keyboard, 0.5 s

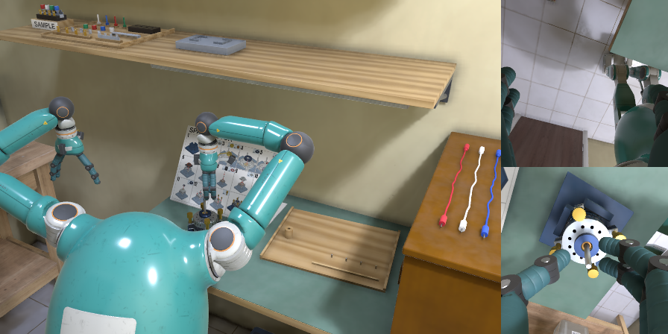R -131 766 1294, 0 100 -4, 5 -4 -100, 27, tips 0 -23 145, 12 22 146, -12 22 147. L -564 720 1311, 0 100 0, 98 0 -22, 126, tips 0 75 145, 12 -74 147, -12 -74 147. Camera 1815, 0 46 89, 100 0 0

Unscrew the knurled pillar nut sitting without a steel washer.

R> a63 f37 s17 q24 l1 x1
